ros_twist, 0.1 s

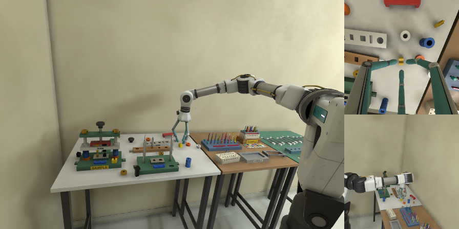R 616 -315 47, 0 0 -100, -89 -46 1, 31, tips 0 -22 199, 19 11 200, -19 11 200. Base. Camera 231 610 515, 44 -85 -28, -87 -48 10

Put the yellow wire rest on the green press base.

twist: {linear: {x: 0.001, y: 0.001, z: -0.095}, angular: {x: 0.00, y: 0.01, z: 0.09}}
gripper: {position: 0.031}
thumb: {thumb_x: 0.000, thumb_y: 0.000, thumb_z: 0.000}
index: {index_x: 0.000, index_y: 0.000, index_z: 0.000}
middle: {middle_x: 0.000, middle_y: 0.000, middle_z: 0.000}
cmd_vel: {linear: {x: 0.000, y: 0.000}, angular: {z: 0.00}}
